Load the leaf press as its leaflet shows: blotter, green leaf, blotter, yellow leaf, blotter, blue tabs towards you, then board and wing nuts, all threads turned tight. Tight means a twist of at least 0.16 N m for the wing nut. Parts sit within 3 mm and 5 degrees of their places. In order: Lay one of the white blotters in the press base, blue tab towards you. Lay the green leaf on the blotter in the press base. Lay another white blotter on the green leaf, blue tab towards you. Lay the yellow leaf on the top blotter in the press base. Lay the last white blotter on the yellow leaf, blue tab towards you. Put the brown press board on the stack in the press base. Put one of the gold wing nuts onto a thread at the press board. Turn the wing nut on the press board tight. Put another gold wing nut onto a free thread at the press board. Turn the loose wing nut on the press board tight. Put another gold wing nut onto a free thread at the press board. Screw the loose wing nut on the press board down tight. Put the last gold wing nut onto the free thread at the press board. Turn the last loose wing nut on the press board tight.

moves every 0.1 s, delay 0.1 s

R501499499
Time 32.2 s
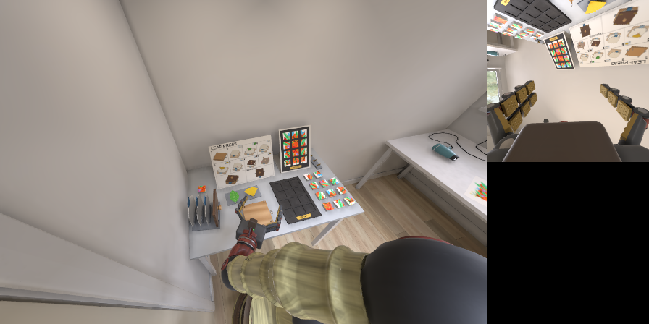C547 R525655334537521590407503538132e545550250

B498497500
B493490500
B486480500
R505497497 B480471499
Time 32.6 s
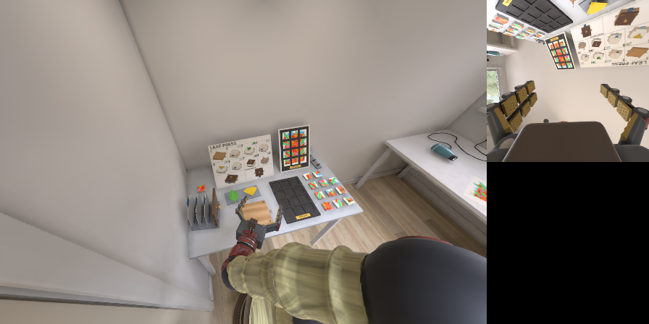C547 R526656333538521590407503538132e546550249

B475464499
B472459500
B470457500
B471459499
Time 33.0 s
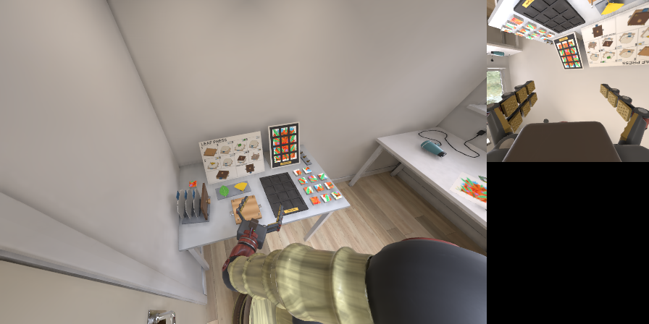C547 R526655333537521590407503538132e544550251

B474463499
B479469500
B485478500
B492488500
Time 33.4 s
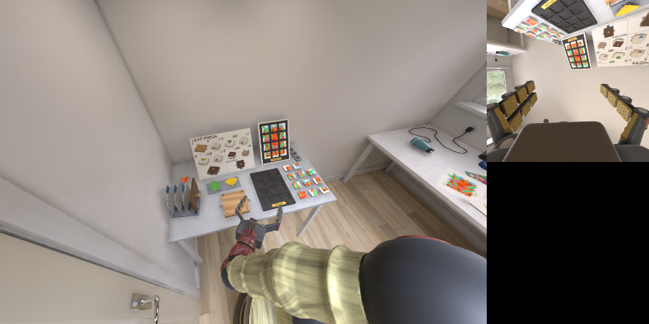C547 R525655334537521590407503537132e543550251

hold
hold
hold
hold
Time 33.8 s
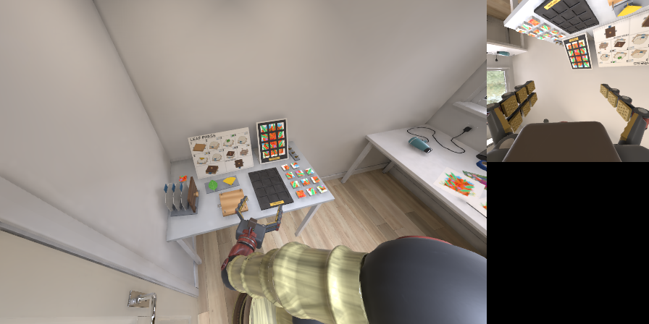C547 R525656334537521590407503537132e545550250

hold
hold
hold
hold
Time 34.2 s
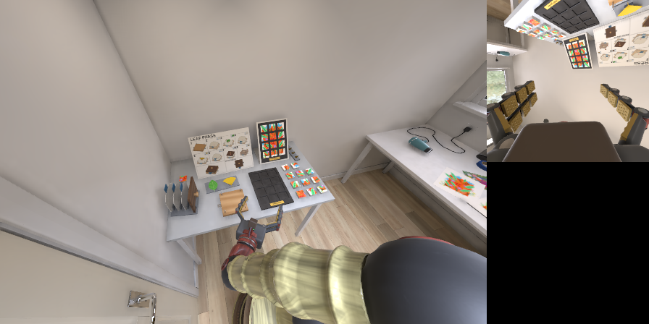C547 R525655334537521590407503538132e545550250

R494500502498500500460
R486502505496500501460
R471506512493499502460
R457510517489498502500
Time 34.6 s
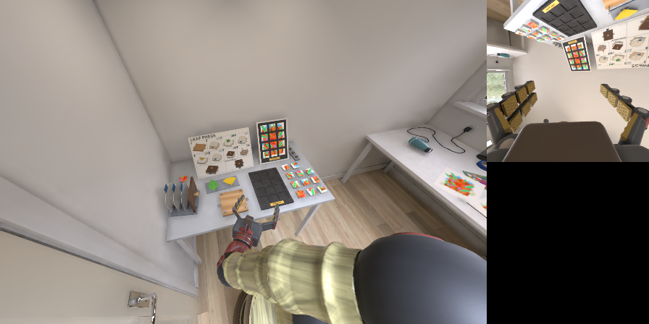C547 R521657336537525589407504537132e544550251

R446512521486497502500
R441513523484495503460
R441513524484494503460
R441512524485494504460
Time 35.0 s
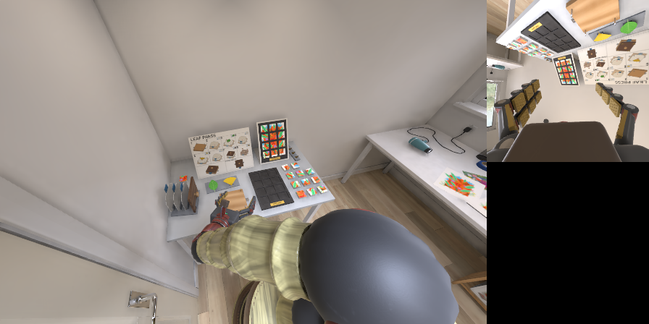C547 R498663345533544584406509533113e533549257

R440512524486493504460
R439512524486491505460
R439513524486490505460
R440512524487490505460
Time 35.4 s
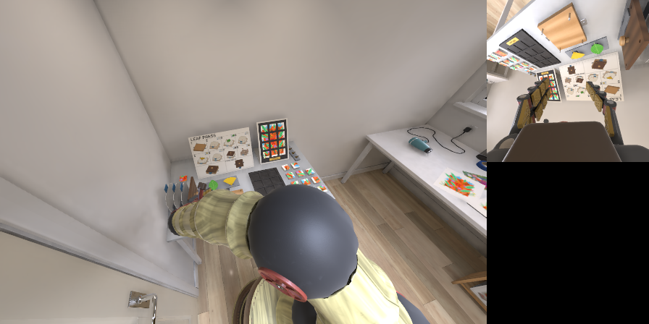C547 R472669356523562575403510522076e520551265

R440512524488489505460
R439512524489489505461
R440512523490488505500
R440511523491488505500
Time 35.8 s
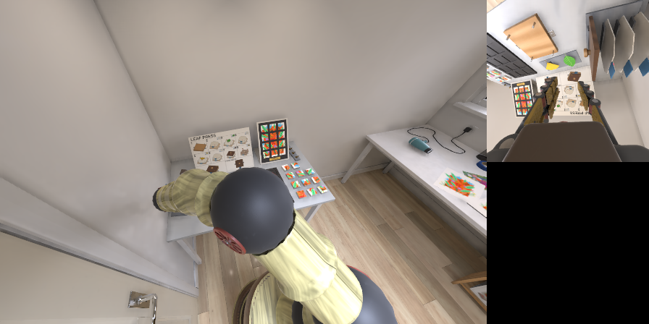C547 R446675366510575565401507507040e508555275

R445510522492489505500
R452509519494490505500
R466505513496492504500
R480501507498495503500
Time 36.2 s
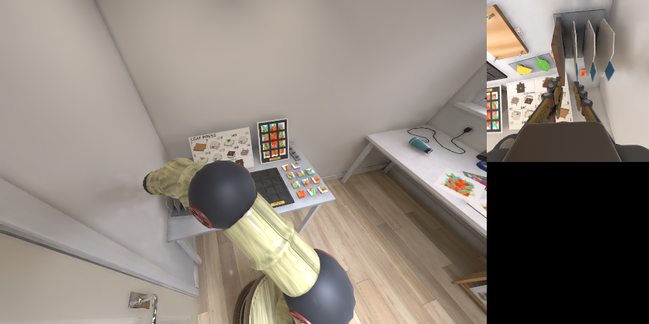C547 R425681375497583556400502493023e498562285

R493498502
hold
hold
R501499499
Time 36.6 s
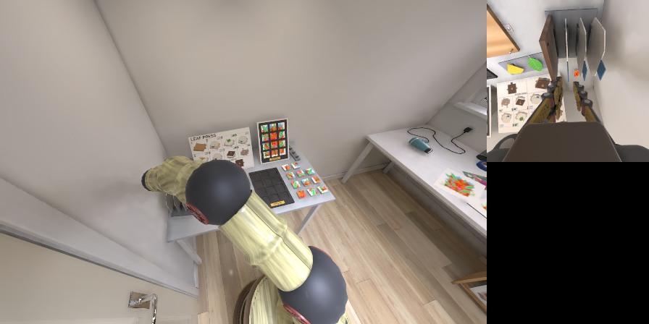C547 R421681377494583555401500490023e495564287

hold
hold
R502497498
hold
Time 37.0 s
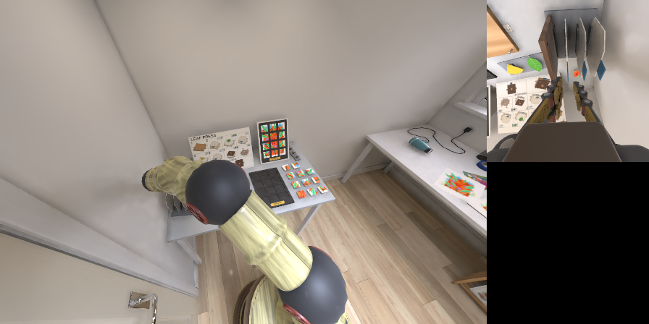C547 R421681377494583555401500490023e495564287

R502497498
hold
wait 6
R502497499
hold
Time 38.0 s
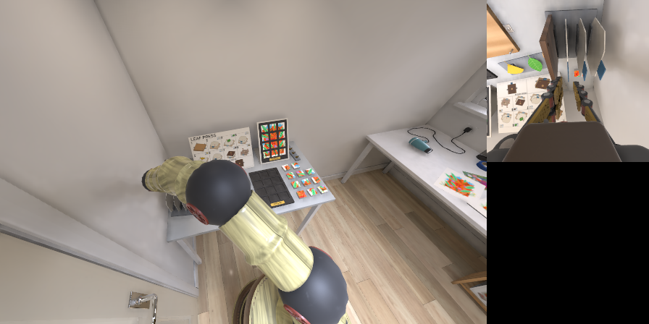C547 R421681376494583555401500490023e496564287

hold
hold
R501505498
R500512497
R499519497
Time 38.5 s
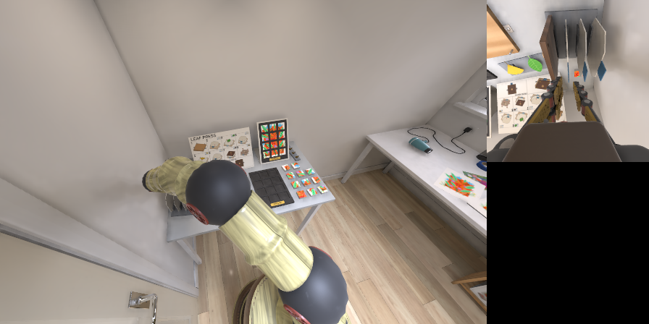C547 R421683376494583555401500490023e495564287

R499520498
R501518498
R501511499
R501503499
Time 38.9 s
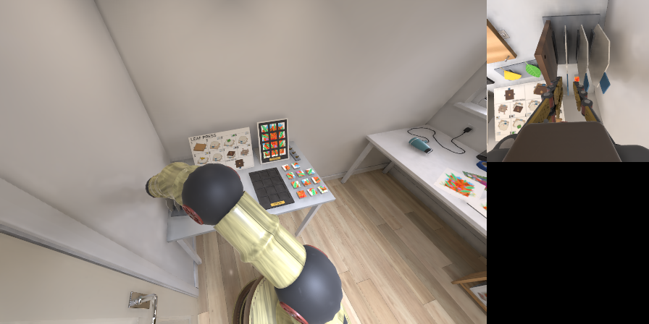C547 R421691376494583555401500490023e493568289

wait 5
R502498499500500500476
hold
hold
hold
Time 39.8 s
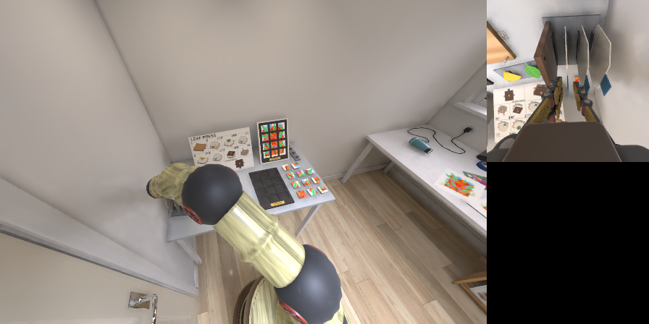C547 R421692376494583555401500490023e492569289

hold
hold
hold
hold
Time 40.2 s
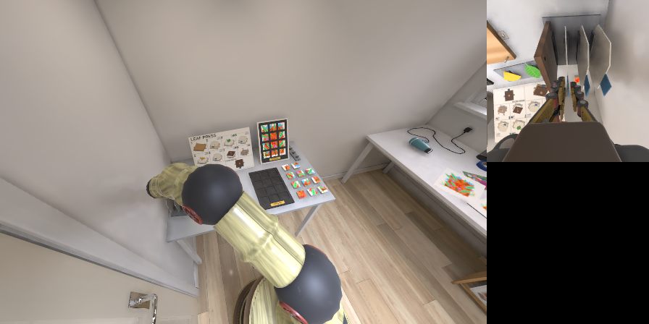C547 R421692376494583555401500490007e492569289

hold
hold
hold
hold
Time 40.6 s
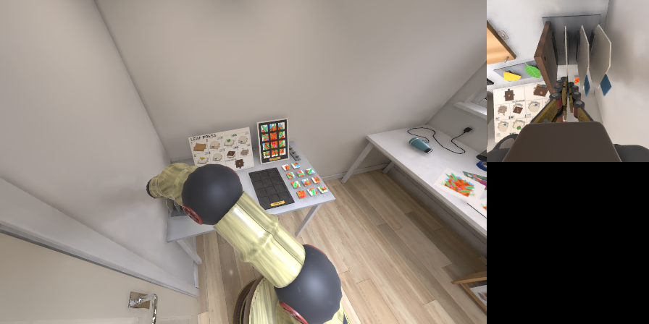C547 R421692376494583555401500490001e492569289

R501496499
R501492499
R501483499
R501473498
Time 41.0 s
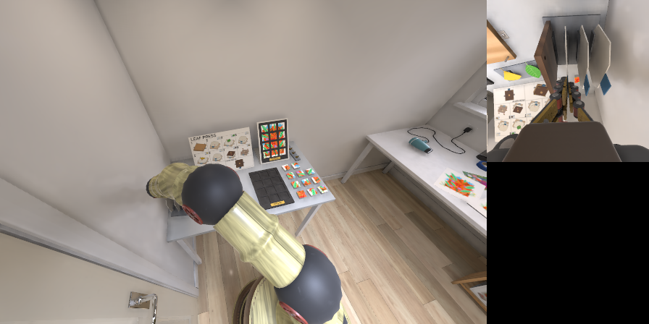C547 R421691376494583555401500490001e492568289

R502462497
R503453496
R506445494
R510440491501502500500
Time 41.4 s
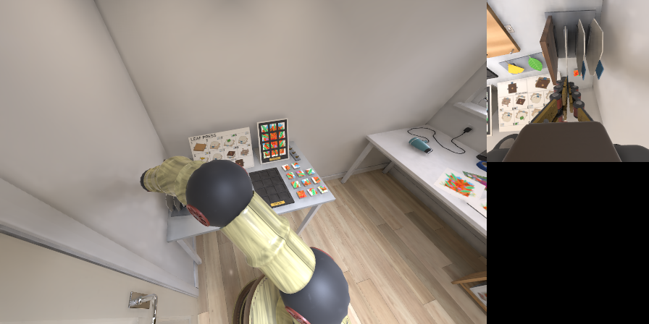C547 R421677375494583555401500490001e497561285

R519441488502507501500
R529447487503515503500
R541463487505522506500
R551483487508528508500
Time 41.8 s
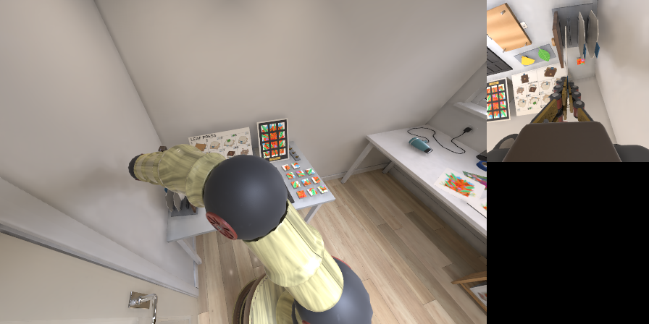C547 R428653371498581558400497500001e508551277

R557504488511532509500
R557520489513533511500
R555533490516532512500
R552541489518530513500
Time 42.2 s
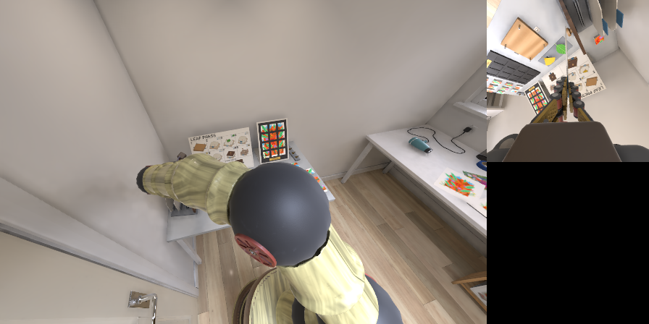C547 R450653367513573567410480539001e515548271

R549545489520527515500
R546548488522525516500
R544550488524522517500
R541552487525518518500
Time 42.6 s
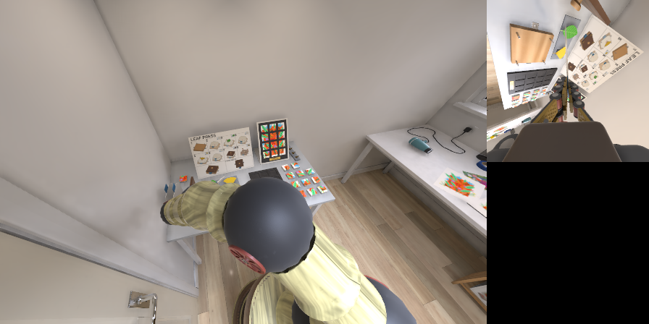C547 R470671363529556578439449560001e512556271

R539553486526515520500
R537554485527512521500
R533551484526508521500
R529547484523504520500
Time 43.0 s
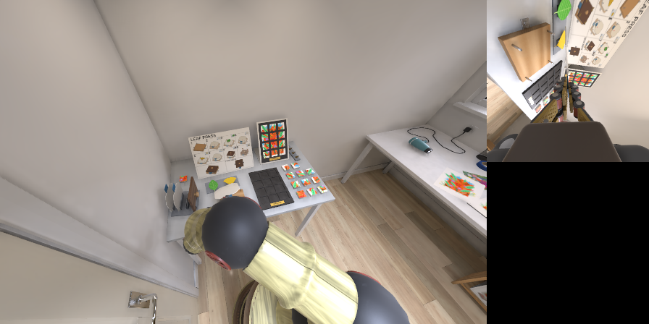C547 R486693358535533588471415544001e500576275

R523537487518502516500
R515524491512501511500
R508512495506501506500
hold
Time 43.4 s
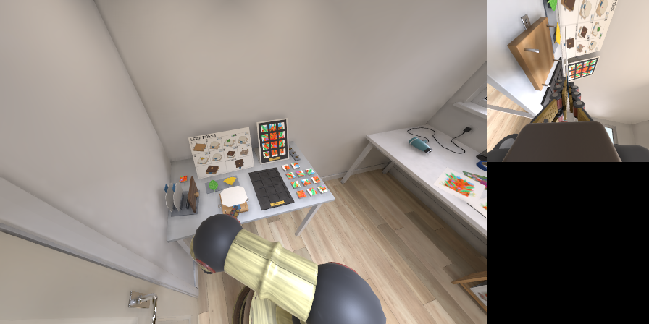C547 R495710353533515593493402518001e493597277

R502499498500500501500
Re505503497
hold
hold
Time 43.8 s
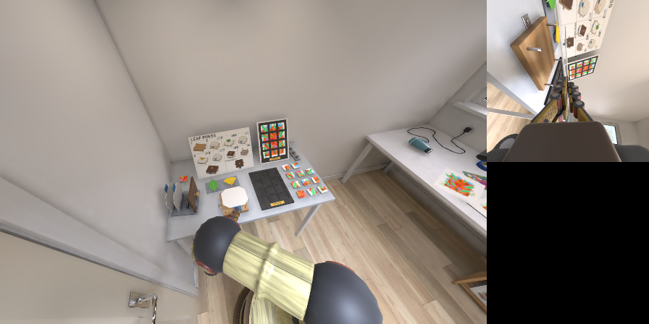C547 R496711352533515593495402517001e493599277

hold
hold
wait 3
R498505499
R495512499499501499500
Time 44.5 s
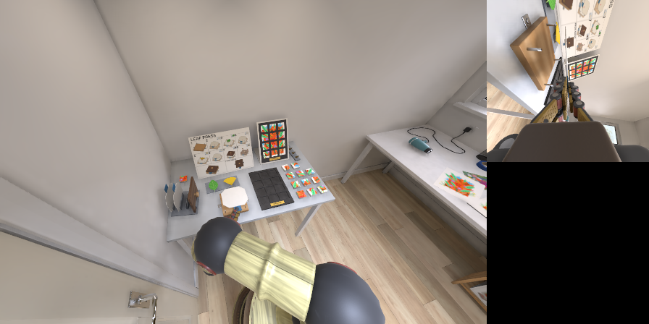C547 R496711352533515593495402517001e493599277

R496517500498500499500
R499518501497500500500
R502515502497500500500
R501510503
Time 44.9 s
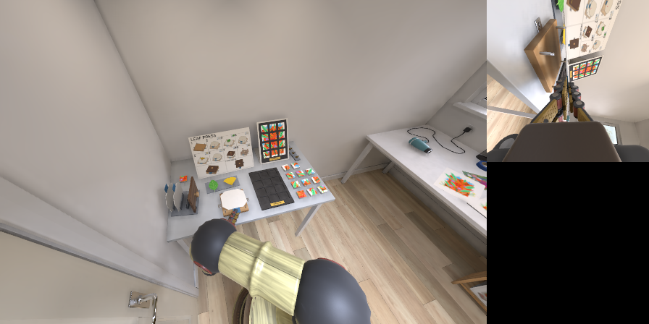C547 R494718352534516592495402519001e490604278

R500505503
R499503503
R500504501503499501500
R501506499505499502500
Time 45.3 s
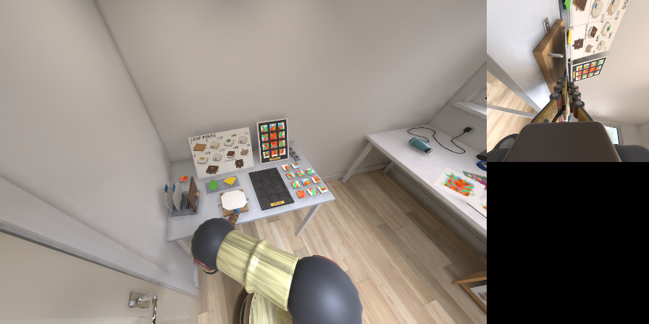C547 R494722354534518592494402521001e489607280

R502508498506500502500
R501508498506500501500
R501505498504500501500
R502501499e500507500
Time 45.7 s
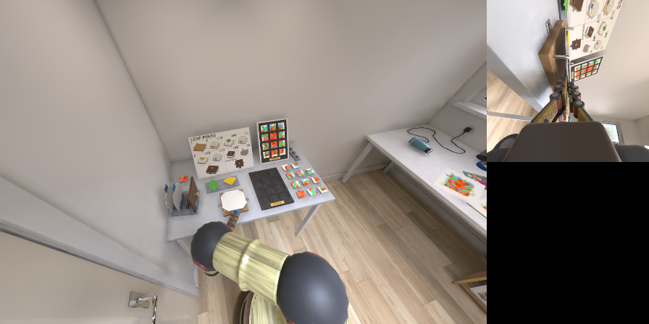C547 R494725354534511594496401513001e487615281

Re502503499
hold
hold
hold
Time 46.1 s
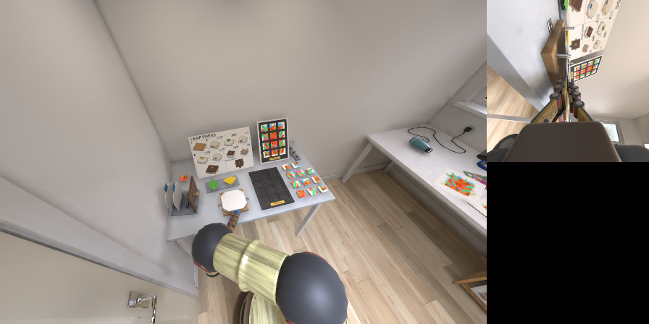C547 R494725354533510594497401512001e487615280

hold
R500499500
hold
hold
hold
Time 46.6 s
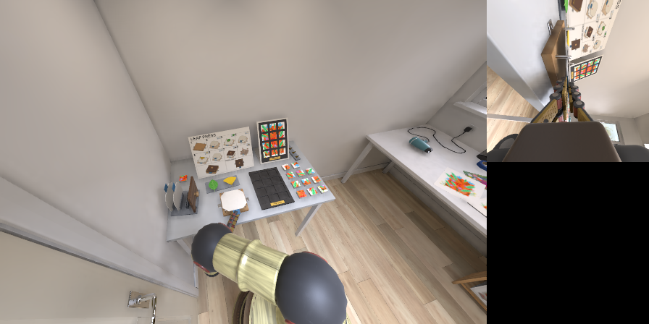C547 R494725354533510594497401512001e487615280

R501498500500500500510
R501498500500500500507
hold
hold
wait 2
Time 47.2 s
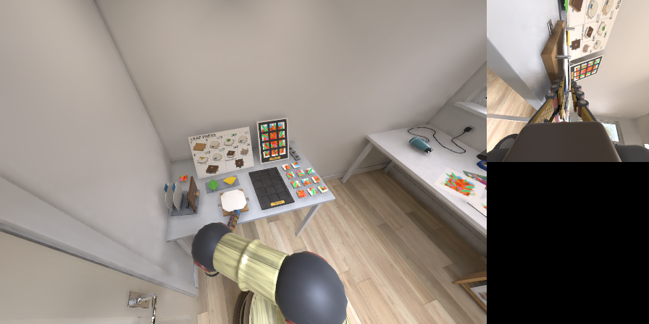C547 R494725354533510594497401512013e487615280

R502499497499500500500
R503499494497500499500
R503500492495500499500
R503503492494501498500
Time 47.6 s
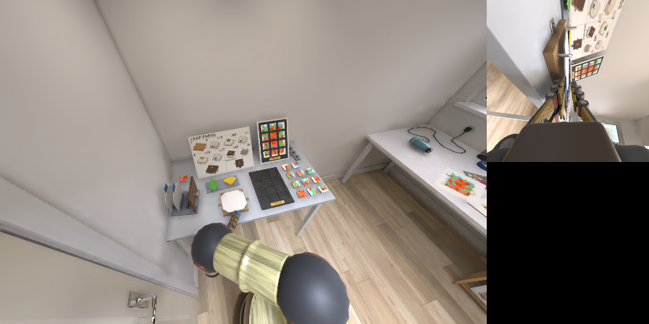C547 R494726353533513593496401515013e487614280

R503506493495501498500
R503505493497500499500
R504502490498500500500
R505499485
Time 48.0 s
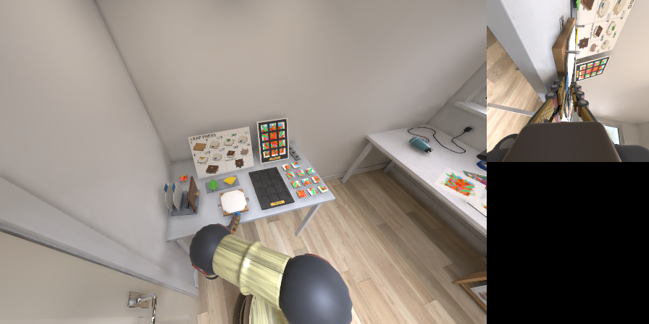C547 R495728350534518592494402521013e487613278

R505498481
R505497480
R505496485
R504497493
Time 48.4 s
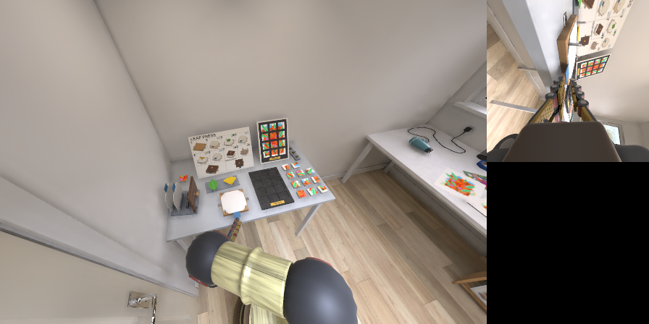C547 R497728343534518592494403522013e486612274

hold
hold
hold
R497493500499501502540
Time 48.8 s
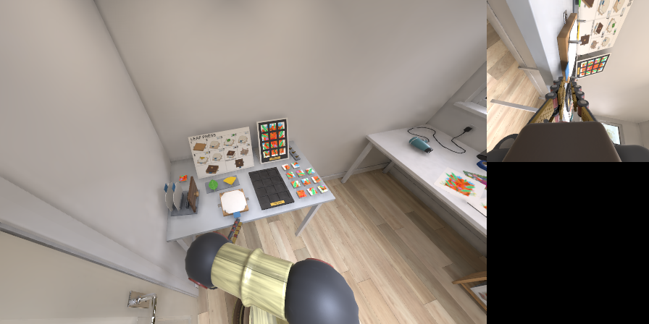C547 R497728342534519592494403522013e486611273

R493486502496503504540
R487474506492508509540
R482466512489512512540
R474461520486515515540
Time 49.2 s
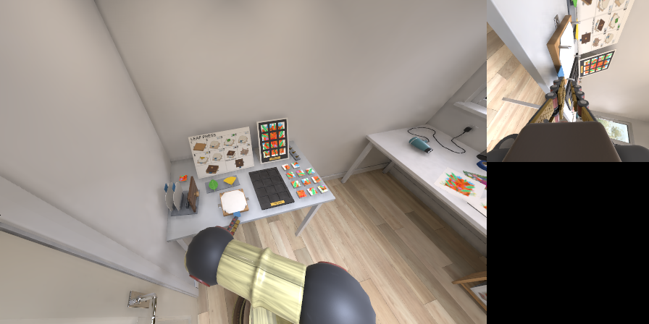C547 R493720344539529587505405529015e489602273

R470463527484517517540
R468470534484519519540
R468478541484520520540
R468488548484520521536
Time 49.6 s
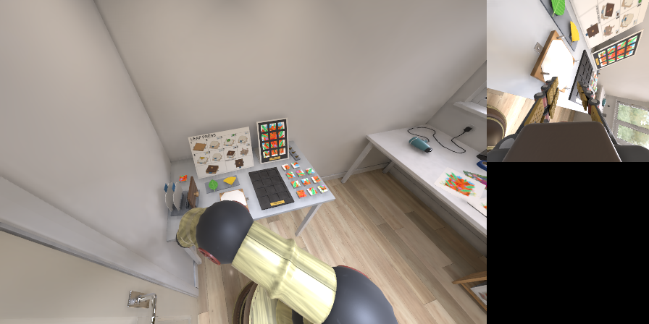C547 R481708356548558566537418544046e497582278

R469496552484520522500
R472504554484519523500
R474509555484518524500
R477512556484517525500
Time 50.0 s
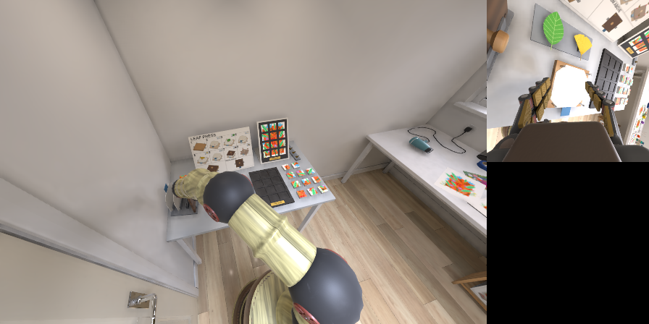C547 R468708378540584535572447544078e498581295

R479514556485515525500
R482513553486512524500
R486511546487509522500
R491507532491506517500
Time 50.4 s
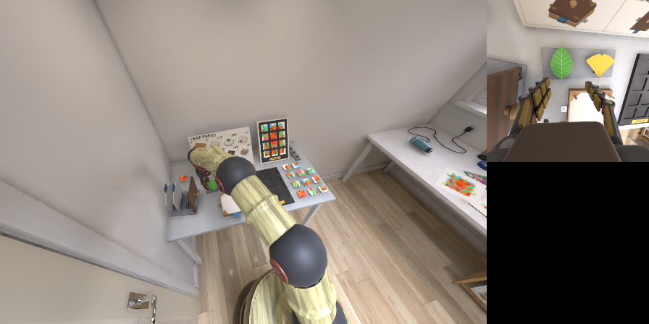C547 R458714400513599508593485534078e501592317

R495504518495503511500
R498501505
hold
hold
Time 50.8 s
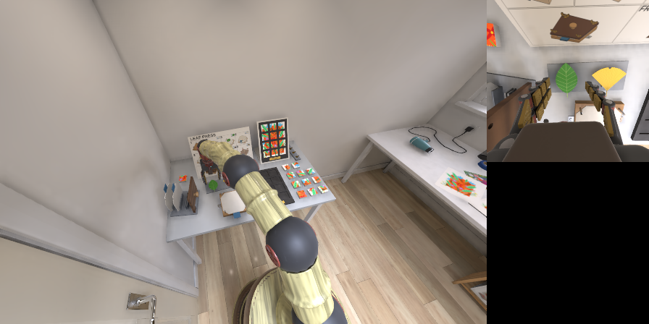C547 R455716408500600500595500531078e504599326

hold
hold
hold
hold
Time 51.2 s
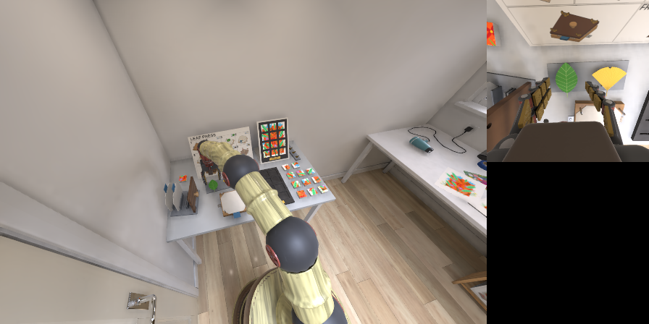C547 R456716408500600500595500531078e504599326

R502498498
hold
hold
hold
hold
R501498499
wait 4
R501497499
hold
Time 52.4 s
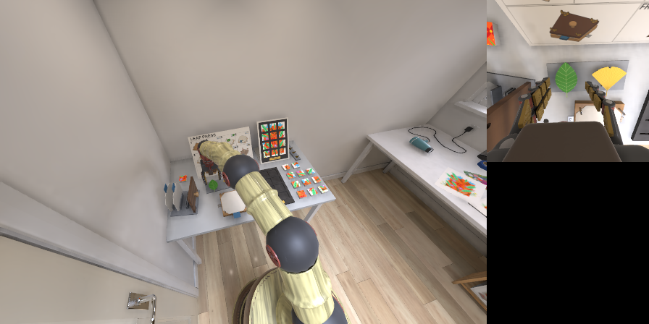C547 R456717408500600500595500531078e504599326

hold
hold
R501502498
R500507498
R499515497499500501500
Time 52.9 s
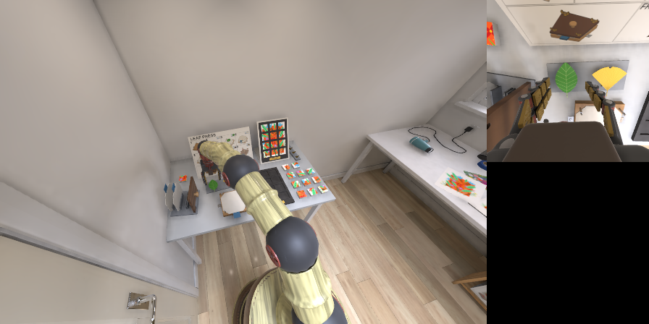C547 R456717408500600500595500531078e504599326

R499519498
R500519498
R500514498
R500508498
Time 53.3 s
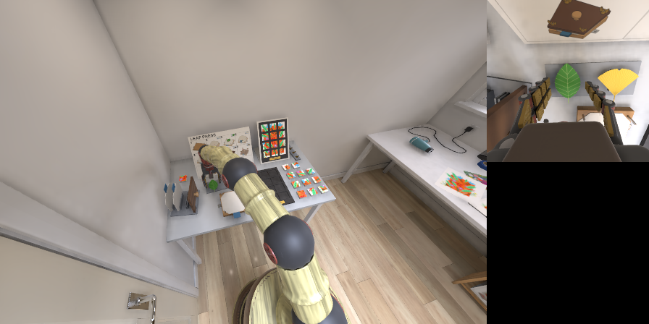C547 R455726407500600499595501531078e503604328

R501503499
hold
R502499499
hold
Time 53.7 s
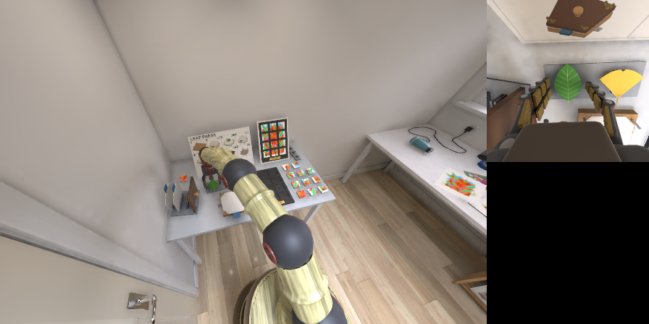C547 R455728407499600500595501531078e502606328

hold
R501498499500501500485
hold
hold
hold
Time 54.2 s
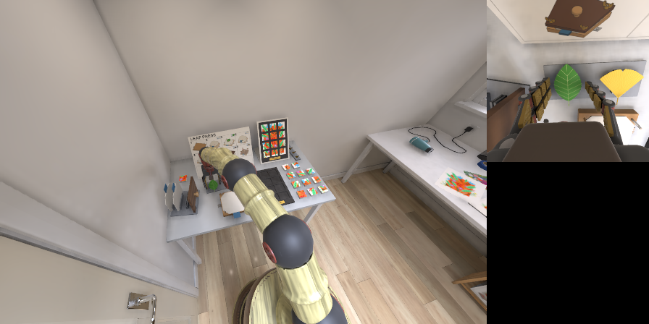C547 R455728407500600499595501530078e502606328

hold
hold
hold
hold
